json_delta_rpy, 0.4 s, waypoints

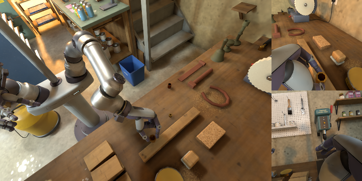R 424 -68 219, 66 56 -50, 74 -40 54, 106, tips 16 -12 136, 28 115 137, 6 116 138, -18 116 134. L 762 266 74, 60 -19 -78, -20 -98 9, 2, tips 16 -31 137, 24 -68 138, 6 -31 83, -11 -28 73. Camera 888 171 611, -53 27 -80, 60 79 -12

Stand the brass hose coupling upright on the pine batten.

{"right": {"position": {"x": 0.1, "y": 0.1, "z": 0.1}, "rotation": {"roll": 0.0, "pitch": 0.0, "yaw": 0.1}}, "left": {"position": {"x": 19.4, "y": 8.4, "z": -3.8}, "rotation": {"roll": 0.1, "pitch": -0.4, "yaw": 2.2}, "grip": 0.00, "thumb": {"thumb_x": 1.8, "thumb_y": -8.9, "thumb_z": -2.0}, "index": {"index_x": -1.0, "index_y": 10.0, "index_z": -3.1}, "middle": {"middle_x": 0.0, "middle_y": -0.3, "middle_z": -4.2}, "ring": {"ring_x": 0.0, "ring_y": -0.1, "ring_z": -2.6}}}
